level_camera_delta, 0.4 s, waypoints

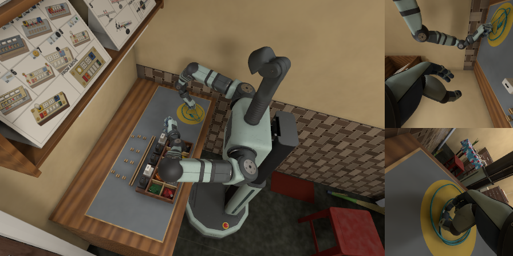R 108 1215 1045, -1 100 0, 83 1 -56, 2, tips 15 27 90, 16 46 91, 5 37 54, -8 36 48. L -44 978 708, -58 65 49, -25 43 -87, 32, tips 13 -17 104, 20 -62 105, 5 -62 106, -8 -34 55. Base. Camera 1224, 8 81 58, 99 -10 0

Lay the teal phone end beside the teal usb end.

R501498499500500500517t499490501i498515501m500499508r500498508 L500500500t500500500i500500500m500499499r500500500 B500500500
